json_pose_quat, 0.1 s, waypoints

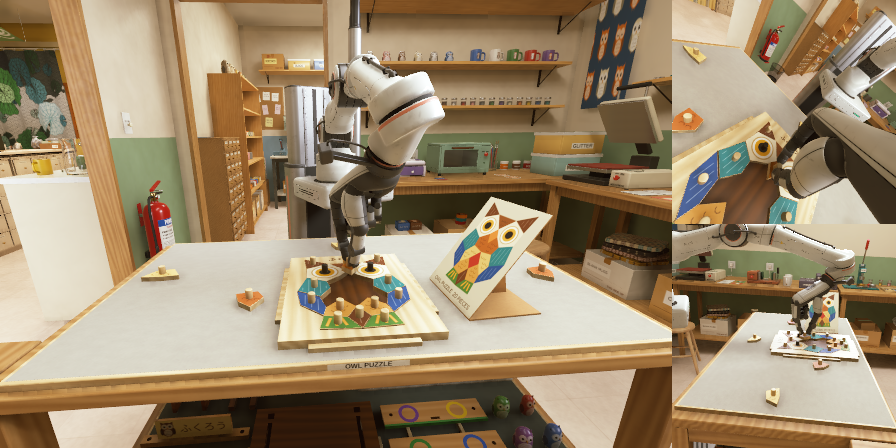R 617 -271 894, -1 0 -100, -99 12 1, 0, tips 22 50 176, 23 80 178, 9 63 92, -14 59 82, -31 58 74. Base. Camera 1107 -564 1119, -85 45 -27, 48 88 -1
{"arm": {"position": [0.617, -0.271, 0.894], "rotation": [0.006, 0.663, -0.748, -0.003], "gripper": 0.000, "thumb": [0.022, 0.050, 0.176], "index": [0.023, 0.080, 0.178], "middle": [0.009, 0.063, 0.092], "ring": [-0.014, 0.059, 0.082], "little": [-0.031, 0.058, 0.074]}, "base": [0.000, 0.000, 0.000]}

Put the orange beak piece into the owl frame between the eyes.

{"arm": {"position": [0.617, -0.272, 0.892], "rotation": [0.006, 0.665, -0.747, -0.001], "thumb": [0.023, 0.056, 0.174], "index": [0.024, 0.074, 0.176], "ring": [-0.015, 0.059, 0.081], "little": [-0.030, 0.058, 0.075]}}
